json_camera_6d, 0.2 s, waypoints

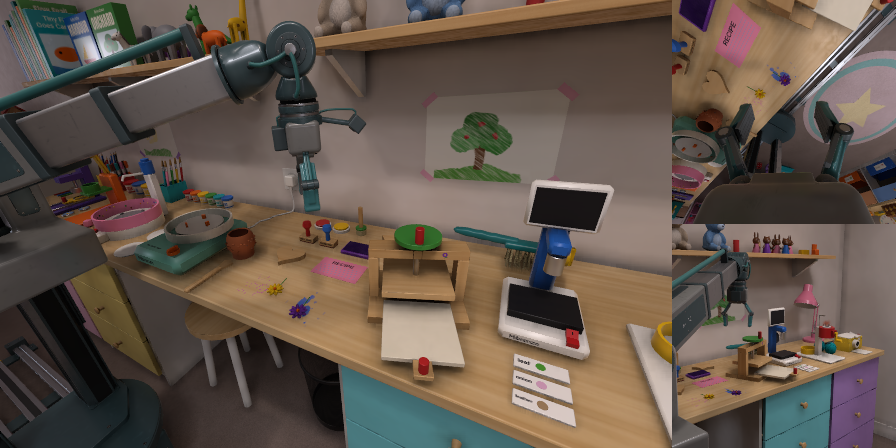R -48 -47 540, 7 90 44, 20 42 -89, 77. Camera 443, -7 -90 -44
{"arm": {"position": [-0.048, -0.047, 0.540], "rotation": [0.977, -0.148, 0.153, 0.202, 0.417, -0.886], "gripper": 0.077}}

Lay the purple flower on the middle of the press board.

{"arm": {"position": [-0.052, -0.013, 0.547], "rotation": [0.910, -0.234, 0.341, 0.408, 0.375, -0.832], "gripper": 0.074}}
